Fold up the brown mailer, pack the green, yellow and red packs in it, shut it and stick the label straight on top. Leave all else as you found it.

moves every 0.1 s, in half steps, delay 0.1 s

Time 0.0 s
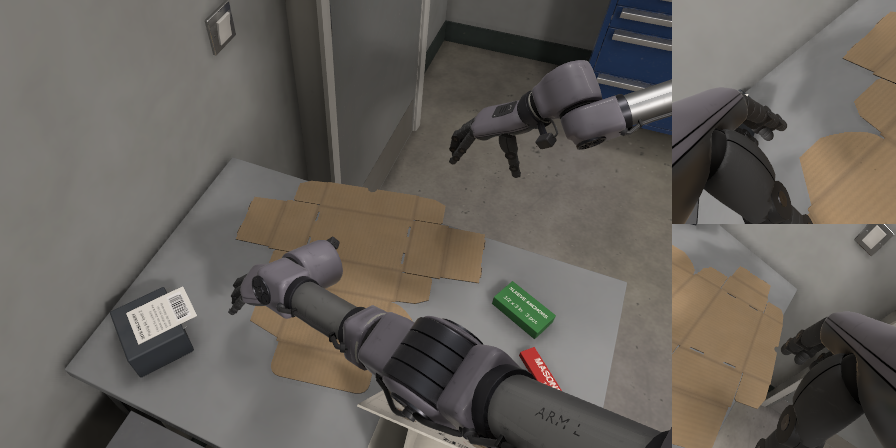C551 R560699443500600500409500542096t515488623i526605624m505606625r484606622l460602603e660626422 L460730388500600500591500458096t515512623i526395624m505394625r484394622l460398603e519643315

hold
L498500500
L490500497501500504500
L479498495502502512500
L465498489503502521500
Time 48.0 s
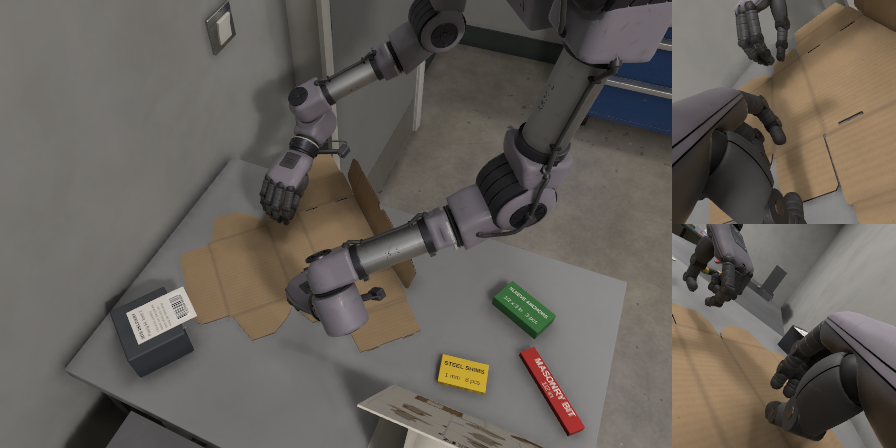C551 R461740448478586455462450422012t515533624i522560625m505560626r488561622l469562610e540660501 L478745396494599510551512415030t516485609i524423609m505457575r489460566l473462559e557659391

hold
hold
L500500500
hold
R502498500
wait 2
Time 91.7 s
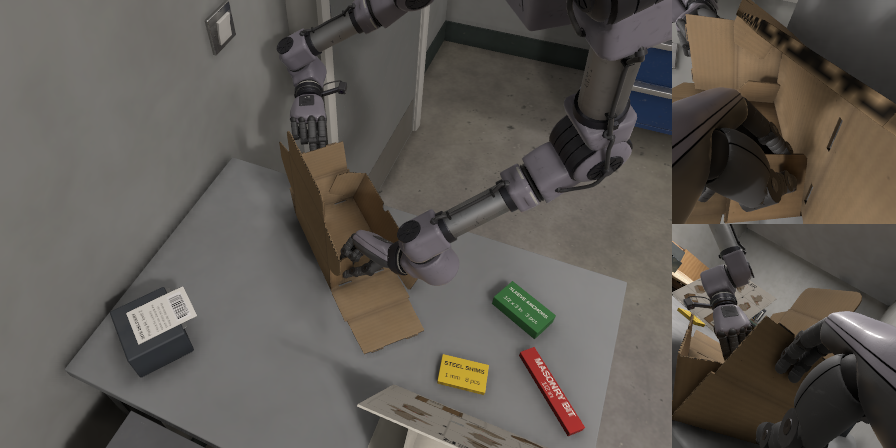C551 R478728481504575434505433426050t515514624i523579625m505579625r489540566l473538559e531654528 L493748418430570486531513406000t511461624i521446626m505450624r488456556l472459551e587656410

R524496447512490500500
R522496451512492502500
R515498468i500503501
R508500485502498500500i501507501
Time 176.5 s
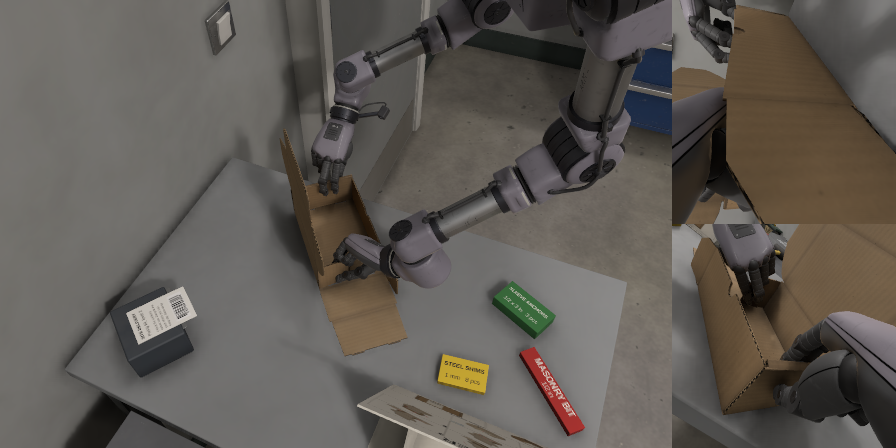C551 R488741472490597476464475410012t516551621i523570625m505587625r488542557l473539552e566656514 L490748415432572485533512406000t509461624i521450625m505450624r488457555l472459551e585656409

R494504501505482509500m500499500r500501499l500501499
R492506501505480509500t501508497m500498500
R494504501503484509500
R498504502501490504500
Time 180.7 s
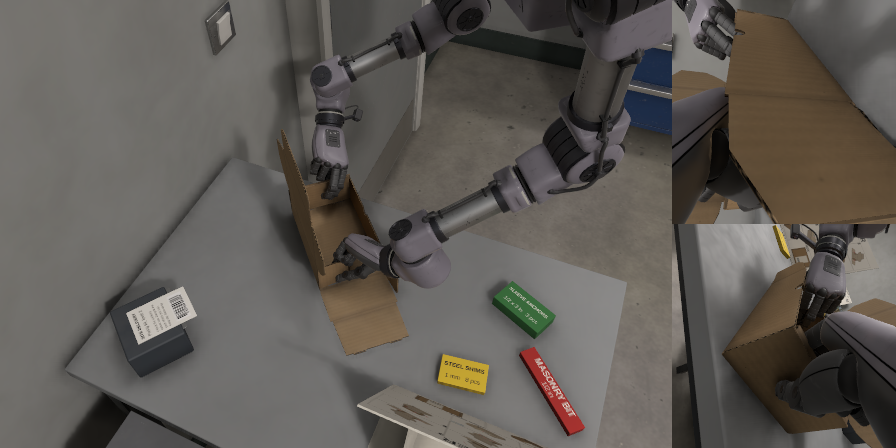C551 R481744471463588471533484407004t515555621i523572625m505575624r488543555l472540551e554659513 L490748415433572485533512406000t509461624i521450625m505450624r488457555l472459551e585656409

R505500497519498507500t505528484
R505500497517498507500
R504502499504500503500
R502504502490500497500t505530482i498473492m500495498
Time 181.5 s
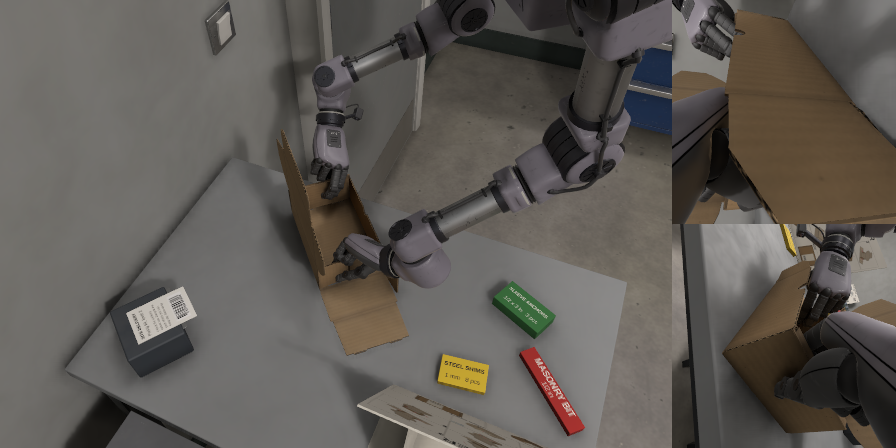C551 R481743471462588472534485407003t515555622i523572626m505574624r488543555l472540551e555658512 L490748415433572485533512406000t509461624i521450625m505450624r488456555l472459551e585656409

R502502502486500496500t505531480i498475492
L513516506
R506504501504496501500
R506504499512496504500
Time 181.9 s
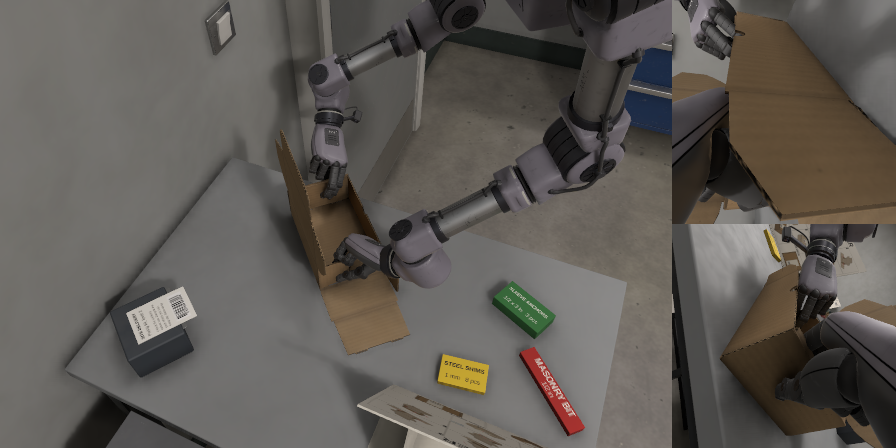C551 R480744471464586465533476408003t514554622i523571626m505574624r488543555l472540551e551658515 L490748415433572485533512406000t509461624i521450625m505450624r488456555l472459551e585656409

R506506499515496506500
R507508497515498506500
R506514499506498503500
R506520499496498497500
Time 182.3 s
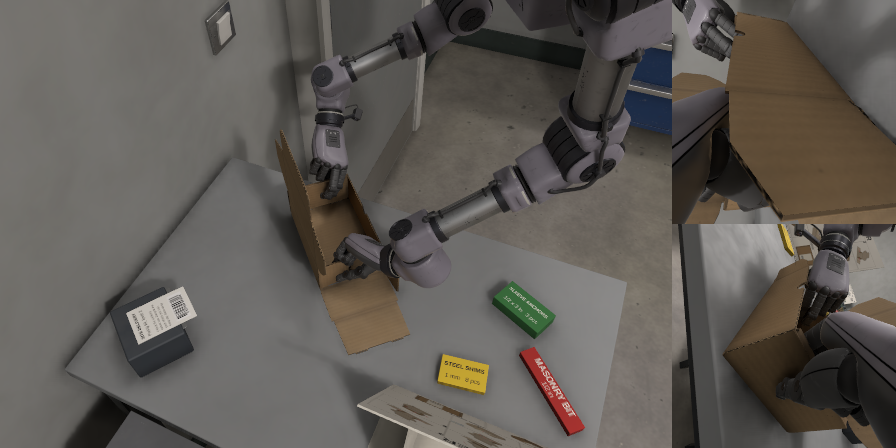C551 R480743472461588473534487407003t514555622i523572626m505574624r488543555l472540551e555658512 L490748416433572485533512406000t509461624i521450625m505450624r488456555l472459551e585656409

R506526501492498497500
R506530501492498497500
R506528499496498497500
R506526499
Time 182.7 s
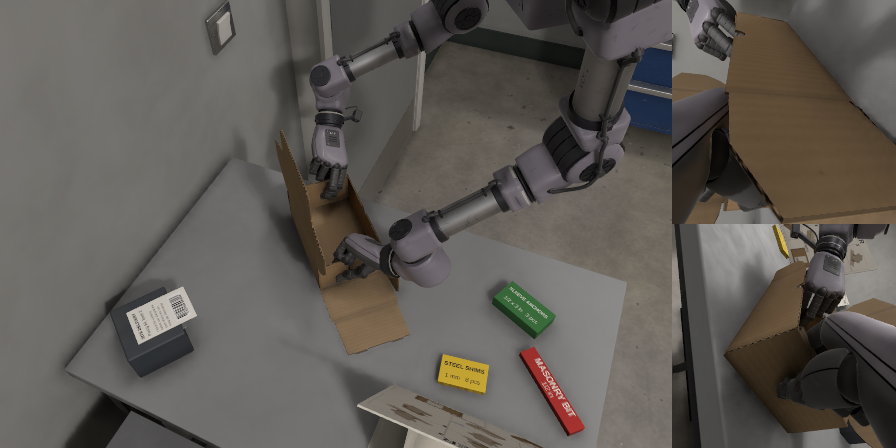C551 R480744472462587468533481408003t513555622i523572626m505575623r488543555l472540551e552658514 L490748416433572485533512406000t509461624i521450625m505450624r488456555l472459551e585656409

R506526499
hold
hold
R504526499505496497500t507523487i498478494m500498499
R502526500509494495500t505516492i499482496m500502500
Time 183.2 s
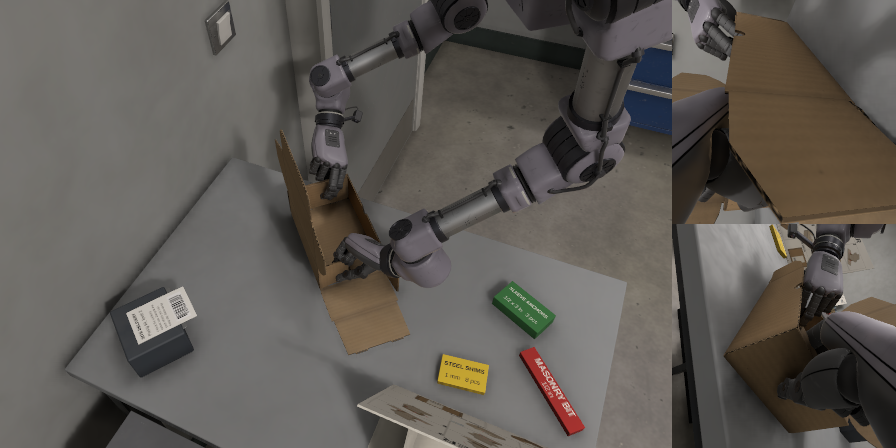C551 R480744472463587468532480408003t512556621i523572625m505575623r488543555l472540551e552658514 L490748416433572485533512406000t509461624i521450625m505450624r488456555l472459551e585656409

R500526500511494494500t505511495i499484497m500504501
R498526500513494494500t504508497i499485498m500505502
R498526498515494492500t504505498i499486498m500505501
R498526498515496492500t503504499i499487498
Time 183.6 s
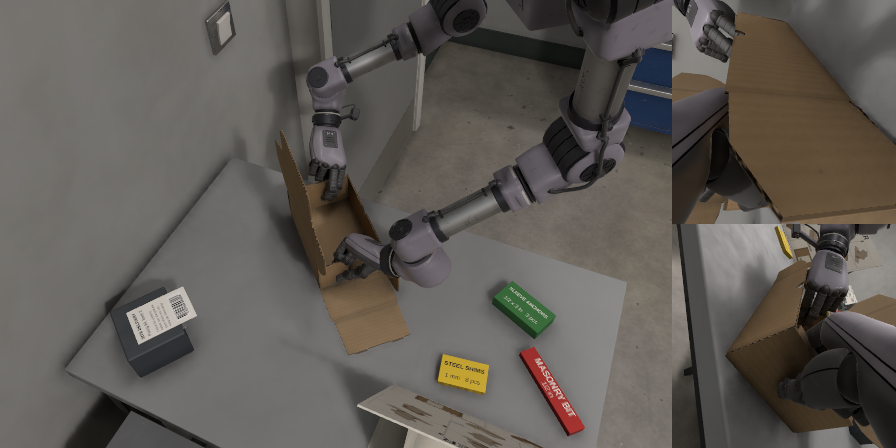C551 R480744472467590472534484407006t513555622i523574626m505580625r488542553l472540551e552659512 L490748416433572485533512406000t509461624i521450625m505450624r488456555l472459551e585656409

R497526495517498493500t503503499m500503500
R499524496517498493500t502502499i499487498
R499522496517496493500i499488498m500502500
R497522495517498493500t501501499
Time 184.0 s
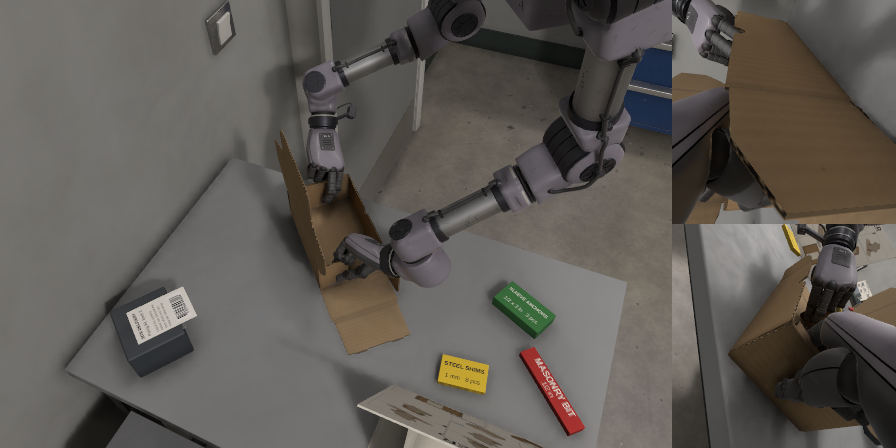C551 R480745472471593478534489407009t515555622i523574626m505583625r488541551l472540551e551659509 L490748416433572485533512406000t509461624i521450625m505450624r488456555l472459551e585656409

R497522495519498493500t501501500r500502505
R497520493519498493500t501500500
R499520494515498494500m500501500r500502506
Rl500500501
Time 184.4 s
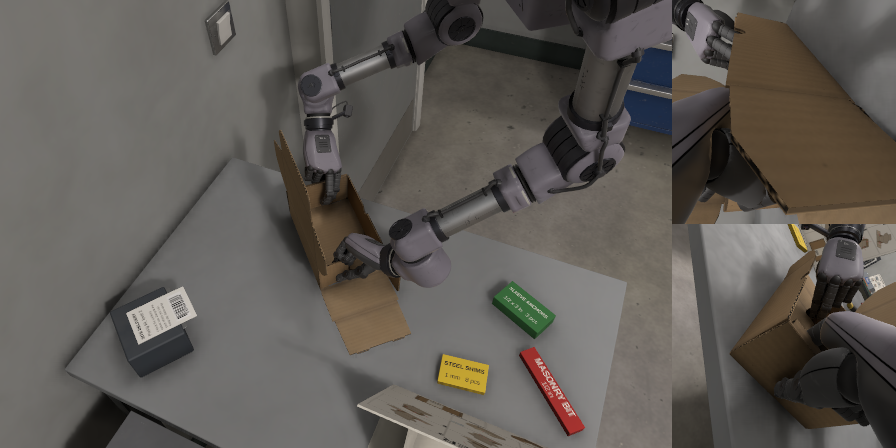C551 R479746472475596484534494406010t515555622i523576626m505584625r488541550l472540551e549660506 L490748416433572485533512406000t509462624i521450625m505450624r488456555l472459551e585656409

hold
Rr500502507
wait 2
R504516499502496498500t501508497i498482497m500496500r500501508l500499501
R502512502496494499500t503521489i498475494m500489498
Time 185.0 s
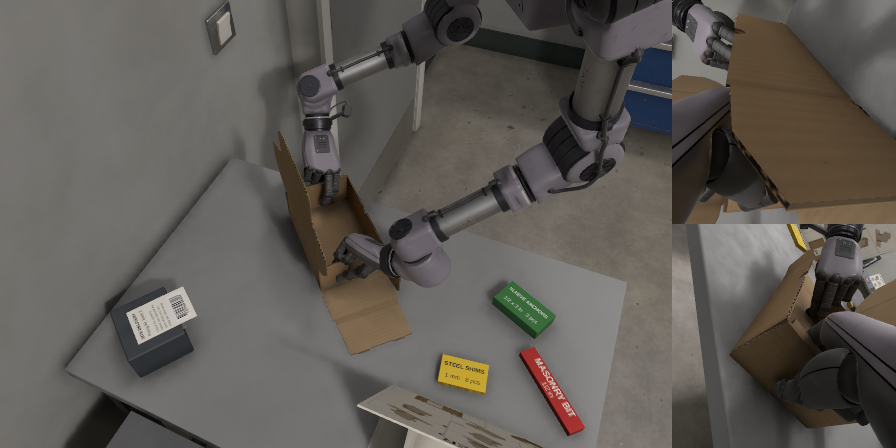C551 R479746472475596484534493406010t516555622i523576626m505585625r488540550l472540552e548660505 L490748416433573485533512406000t509462624i521450625m505450624r488456555l472459551e585656409

R501512504498494500500t505529482i498471492m500484497r500502506
Rl500501499
R504510503i498471492m500492498r500503504
R504510503506496501500r500503504
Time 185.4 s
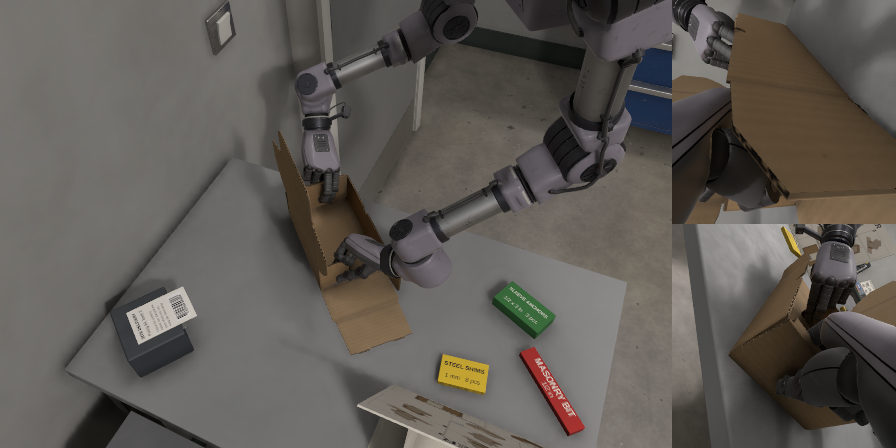C551 R478746472476595479535489407003t515558621i523575626m505577624r488540552l472540552e547660508 L490748415433573485533512406000t509461624i521450625m505450624r488456555l472459551e585656409

R504512501516494504500l500500499
R504514499525494508500
R507514497531496511500
R509516495533496511500
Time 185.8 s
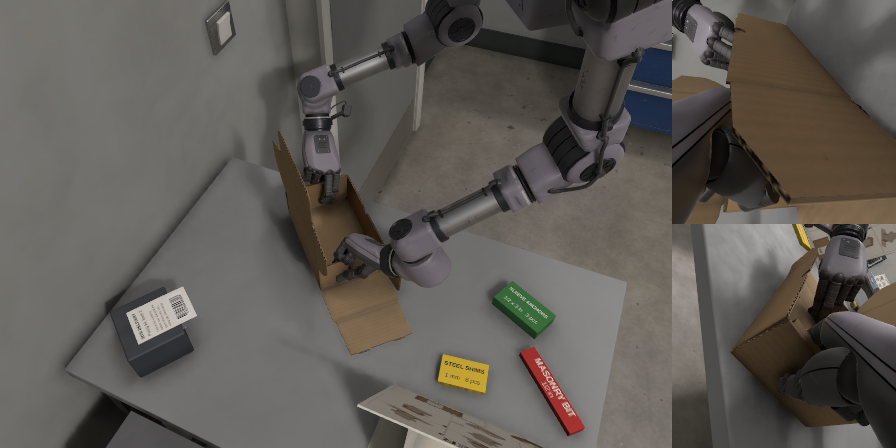C551 R478745472473595487535497407003t515560620i523577626m505578624r488541550l472540551e549660505 L490748416433573485533512406000t509462624i521450625m505450624r488456555l472459551e585656409

R509518493537496512500
R509520491537496512500
R509520491531496511500
hold
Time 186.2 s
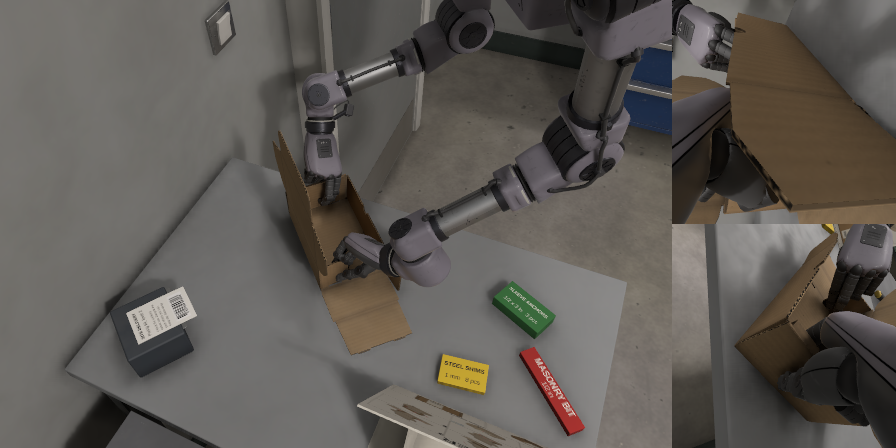C551 R478745472467595501535513407004t516562619i524581626m505581623r488540546l472540551e553660498 L490748416433573485533512406000t509462624i521449625m505450624r488456556l472459551e585656409

hold
hold
R511522494 L512512502503502494500
R509522495 L510510502503502492500
L506506501503502492500
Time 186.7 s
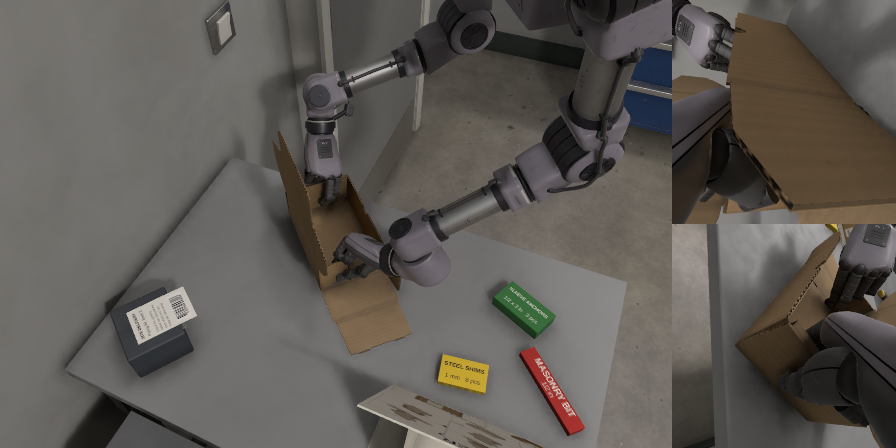C551 R478745472467594501536513408004t516562619i524581626m505581623r488540546l472540551e554660497 L490748416433573485533512406000t509462624i521449625m505450624r488456556l472459551e585656409

R509522497 L504504501503502492500
R508522499
R508522501
hold
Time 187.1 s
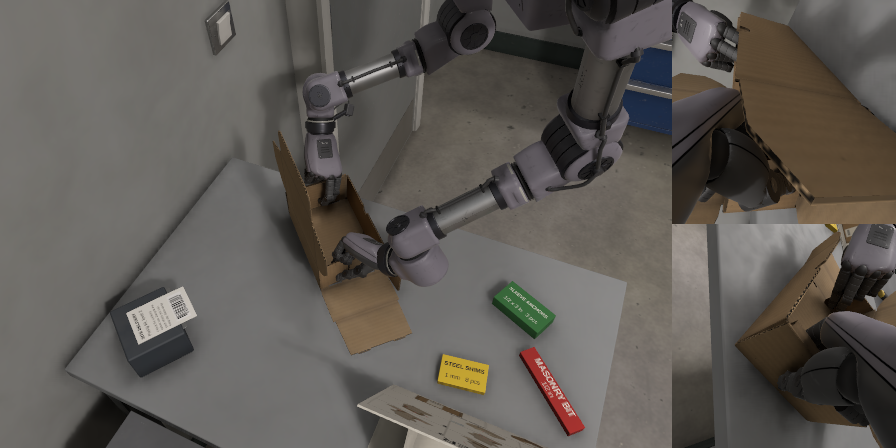C551 R478745472467594501536513408004t516562619i524581626m505581623r488540546l472540551e554660497 L490748416435575486533512406000t510462624i521449625m505450624r488456556l472459551e584656410

hold
R504516503508498501500t503516490i497468494m500492500 Lt508468485i499515493m500513493
R501510504497496495500t502511494i498471495m500494501 Lt507473488i499513494m500510494
R501508506495496495500t502508496i498473496m500496501 Lt507476491i499511495m500509495
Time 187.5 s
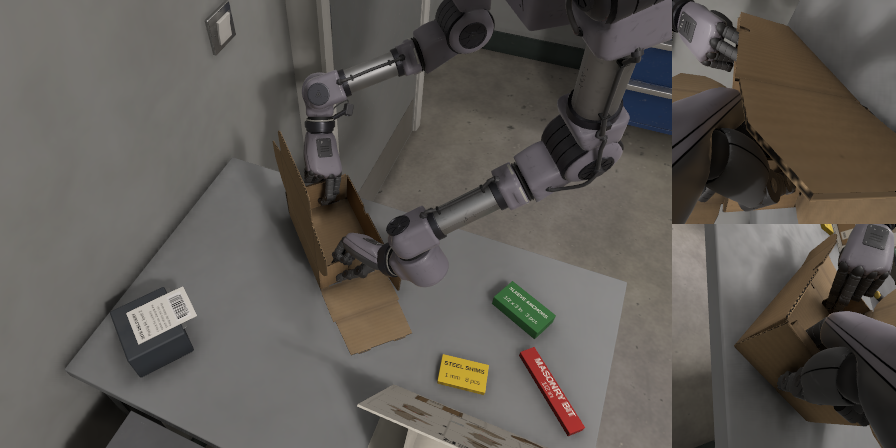C551 R478745473469595497536509407004t516562619i524581626m505581623r488540548l472540551e553660499 L490748416435575486533512406000t510462624i521449625m505450624r488457556l472459551e584656410

R501508504494498497500t501505497i498475496m500496500 Lt506479493i499509496m500508496
R503508505496498497500t501504498i498476496m500497500 Lt506481493m500507496
R501508506496496497500t501503498i498478496m500498500 Lt505482494i499508497m500506497
R501508506500496498500t501503499i498479497m500499500 Lt505483494
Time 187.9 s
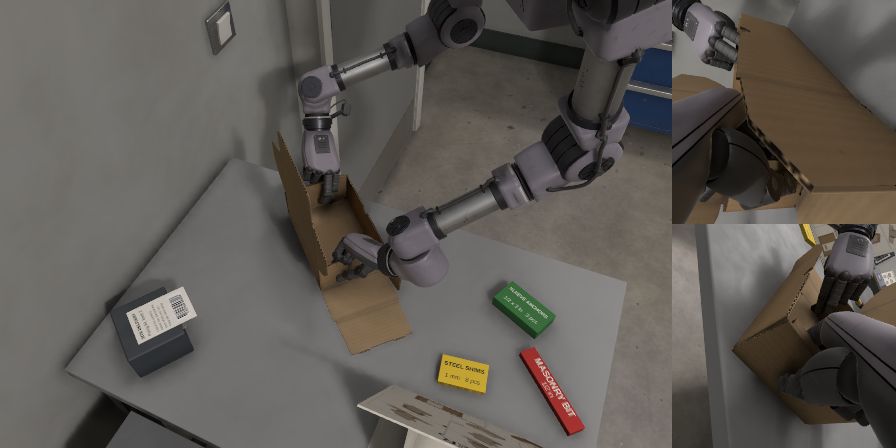C551 R478745472472595488536499407005t516560620i523580627m505581624r488541551l472540551e550660504 L490747416435575487533512406000t510462624i521449625m505449625r488457556l472459551e584656410

Ri498480497 Li499507497
Rt501503499i498481497 L504506503t505484495m500506497
Rm500501500 Lt504485495
hold
Rt501502499
Ri498481497 Lm500505497
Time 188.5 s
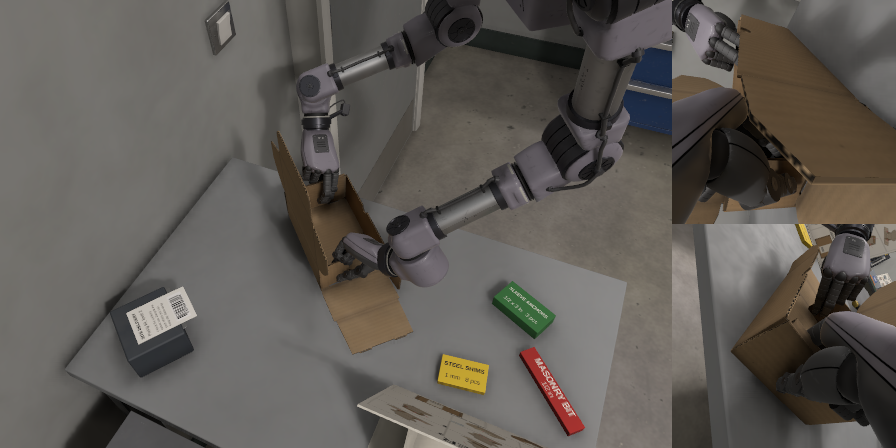C551 R477745473473595487536497407006t516560620i523579627m505582625r488541552l472540551e548660505 L490747416435575487533512406000t510462624i521448625m505449625r488457556l472459551e584656410

R505504505t500501499i498482497
R505502505t500500499 Li499507497
R503500505t500499500i499483498m500501500
R503498505
Rt500498501i498482497
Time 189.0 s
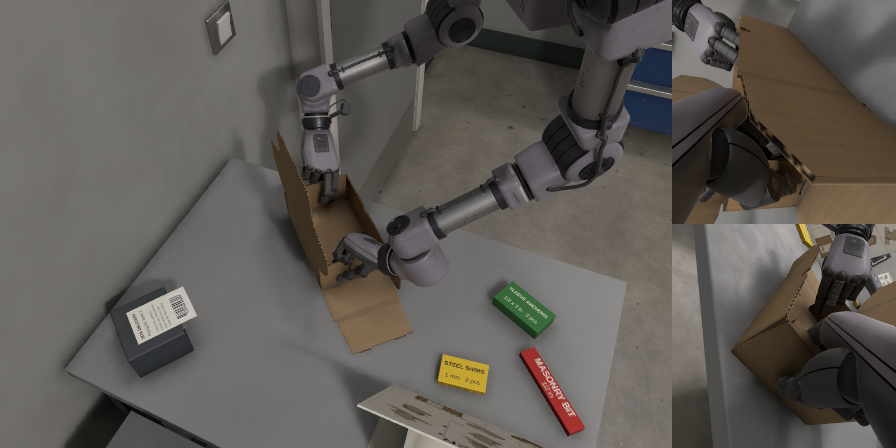C551 R478745473473595487536498407008t516559620i523580627m505583625r488541552l472540551e549660505 L490747416435575487533512406000t510462624i521448625m505449625r488457556l472459551e584656410

hold
Rm500501500 Lt503486495
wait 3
Rt500499501
hold
hold
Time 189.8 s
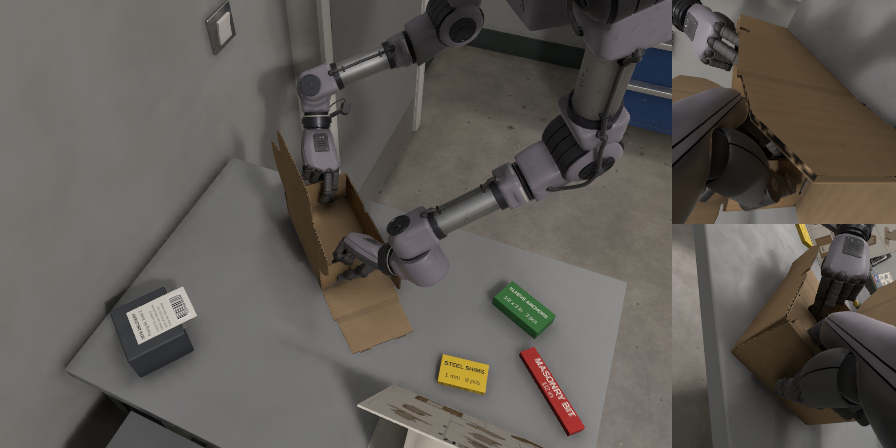C551 R478745473473595487536498407010t516557621i523579627m505584624r488541552l472540551e549660505 L490747416435575487533512406000t510462624i521448625m505449625r488457556l472459551e584656410

hold
hold
hold
hold
hold
hold
hold
hold
hold
hold
hold
Lt502486496i500506498m500506497
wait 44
Lt501486495
hold
Rt501509496i498478496m500496500r500501505l500500501
R502504502t503521488i498471494m500489499r500501506
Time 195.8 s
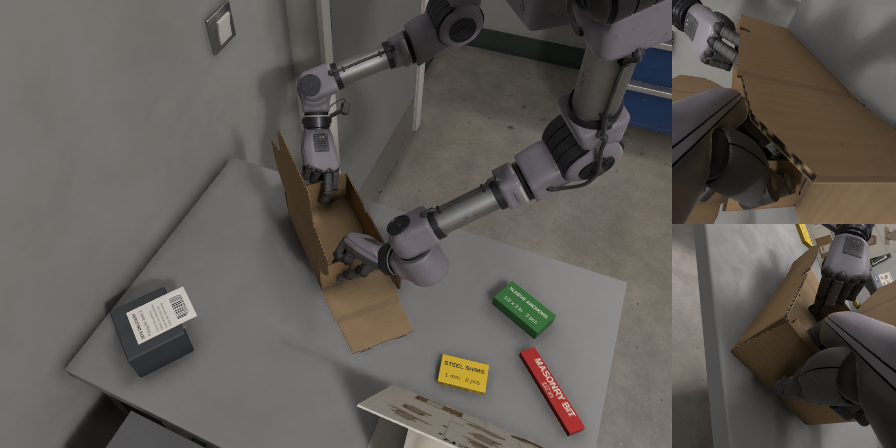C551 R478745473473595487536498407011t516556622i523579627m505584624r488541552l472540551e549660505 L490747416436575487533512406000t509462624i521448625m505449625r488457556l472459551e584656410

R502506502t505527482i497467491m500485497r500501505 L502506500500500498500
R502506502t504523484i497466491r500502504
Rt505522485l500500499
hold
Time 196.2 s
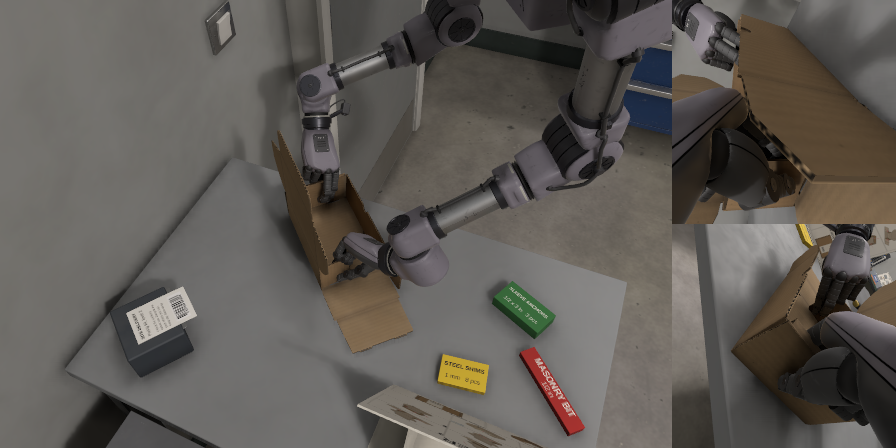C551 R478745473473595487536497407003t515561619i523579627m505580624r488541552l472540552e549660505 L490748416436576487533512406000t509462624i521448625m505449625r488457556l472459551e585656410

hold
Rr500502504 L500506500
R500504500 L498506500 B499499500
R498504498 L496506497 B497499500
R494504497 L493506495 B496498500
R493504495 L491506493 B495498500
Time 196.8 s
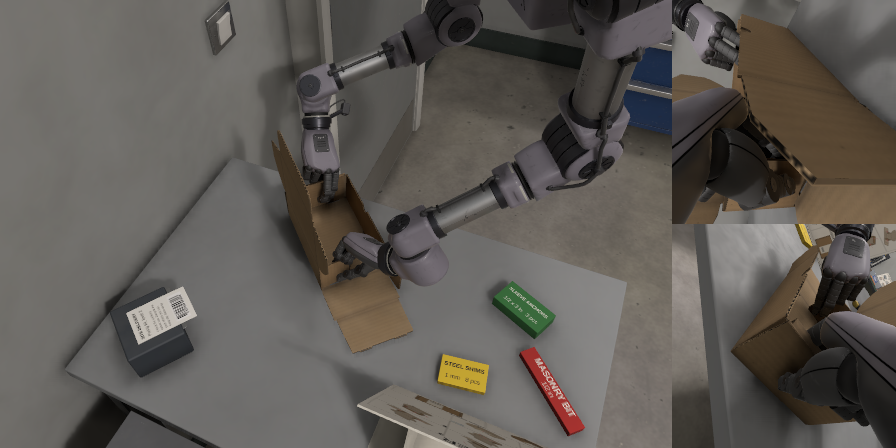C551 R478745473473595487536497407003t515561619i523579627m505580624r488541552l472540551e549660505 L490748416436576487533512406000t509462624i521448625m505449625r488457556l472459551e585656411

R491504493 L489506492 B494497500
R487504490 L486506488 B492496500
R486504488 L484506487 B491495501
R484504487 L482506487 B490495501
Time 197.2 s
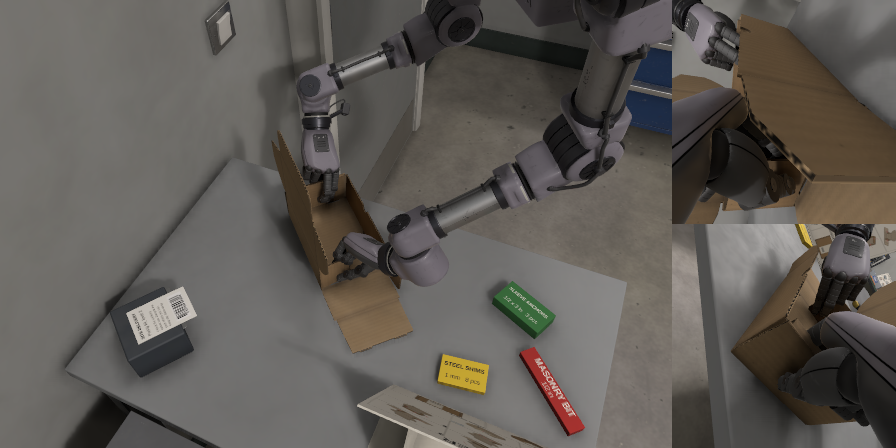C551 R478745473473595487536497407003t515561619i523579627m505580624r488541552l472540551e549660505 L490748416436575487533511406000t509462624i521448625m505449625r488457556l472459551e585657411

R482504487 L480506485 B489495501
R480504485t505521486 L478506483 B488494500
R478504483 L477506480 B487494500
R476504482 L475506480 B487493500
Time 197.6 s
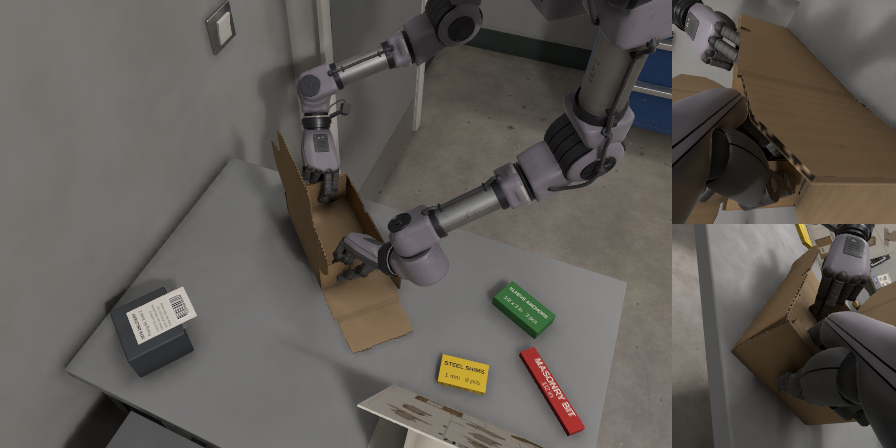C551 R478745473473595487536497407003t516561619i523579627m505580624r488541552l472540551e548660506 L490748416436576487533512406000t509462624i521448625m505449625r488457555l472459551e586658412

R476504482 L473506480 B486493501
R475504480 L471506479 B485493501
R473504480 L471506477 B485493501
R473504478 L471506475 B485492500
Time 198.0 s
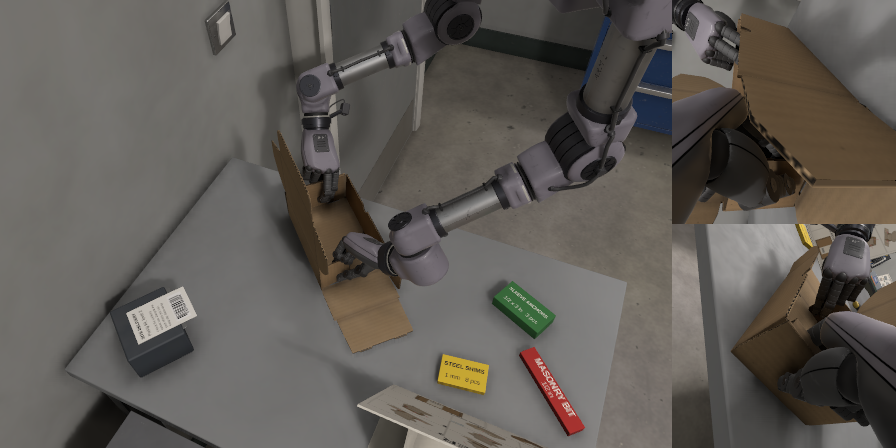C551 R478745473473595487536497407003t516561619i523579627m505580624r488541552l472540551e548660506 L490748416436576486534512407000t509462624i521448625m505449625r488456555l472459551e587659412

R473504478 L471506477 B485492500
R473504480 L469506477502502498500 B484493501
R471504479506498501500 L469506477 B484493501
R473504478 L469506475t503486496 B485492501
